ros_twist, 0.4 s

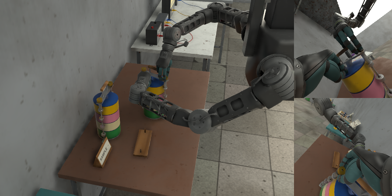R 450 -192 275, 0 0 -100, 40 92 0, 27, tips 15 26 124, 24 67 125, 7 67 125, -10 42 56. L 540 -188 236, -6 -68 -73, 7 73 -68, 0, tips 14 -46 120, 24 -49 125, 6 -52 126, -10 -41 63. Base. Camera 430 1193 1125, 7 -81 -58, -100 -8 -1

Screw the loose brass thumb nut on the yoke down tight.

right_twist: {linear: {x: -0.001, y: 0.001, z: 0.002}, angular: {x: -0.01, y: 0.00, z: 1.63}}
right_gripper: {position: 0.027}
right_thumb: {thumb_x: 0.000, thumb_y: 0.000, thumb_z: 0.000}
right_index: {index_x: 0.000, index_y: 0.003, index_z: 0.000}
right_middle: {middle_x: 0.000, middle_y: 0.000, middle_z: 0.000}
right_ring: {ring_x: 0.000, ring_y: -0.003, ring_z: 0.012}
left_twist: {linear: {x: 0.000, y: 0.000, z: 0.000}, angular: {x: 0.00, y: 0.00, z: 0.00}}
left_gripper: {position: 0.000}
left_thumb: {thumb_x: 0.000, thumb_y: 0.000, thumb_z: 0.000}
left_index: {index_x: 0.000, index_y: 0.000, index_z: 0.000}
left_middle: {middle_x: 0.000, middle_y: 0.000, middle_z: 0.000}
left_ring: {ring_x: 0.000, ring_y: 0.000, ring_z: 0.000}
cmd_vel: {linear: {x: 0.000, y: 0.000}, angular: {z: 0.000}}
